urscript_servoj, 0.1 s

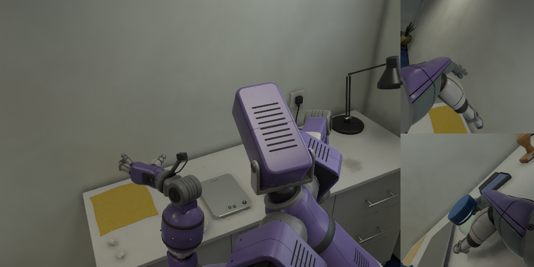R joints 53 90 -125 111 104 96 66, 238 -454 37, 91 37 -18, 38 -93 0, 80, tips 15 0 125, 21 94 126, 4 97 125, -12 98 122. L joints 72 -3 -23 134 3 -95 89, 514 -25 416, 52 -81 -25, -85 -51 -12, 96, tips 15 12 123, 24 -105 124, 6 -106 125, -10 -40 66. Torso joints 417. Camera -30 694 1078, 36 -75 -56, -92 -39 -7
servoj([0.9297, 1.5782, -2.1822, 1.9376, 1.8118, 1.6746, 1.1546]) # right
rq_move(42) # right
set_thumb([0.015, 0.000, 0.125]) # right
set_index([0.021, 0.094, 0.126]) # right
set_middle([0.004, 0.097, 0.125]) # right
set_ring([-0.012, 0.098, 0.122]) # right
servoj([1.2650, -0.0606, -0.4023, 2.3443, 0.0531, -1.6521, 1.5597]) # left
rq_move(0) # left
set_thumb([0.015, 0.012, 0.123]) # left
set_index([0.024, -0.105, 0.124]) # left
set_middle([0.006, -0.106, 0.125]) # left
set_ring([-0.010, -0.040, 0.066]) # left
set_torso([0.417])

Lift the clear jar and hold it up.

servoj([0.9300, 1.5780, -2.1817, 1.9380, 1.8118, 1.6731, 1.1539]) # right
rq_move(27) # right
set_thumb([0.015, -0.004, 0.124]) # right
set_index([0.021, 0.097, 0.126]) # right
set_middle([0.004, 0.098, 0.125]) # right
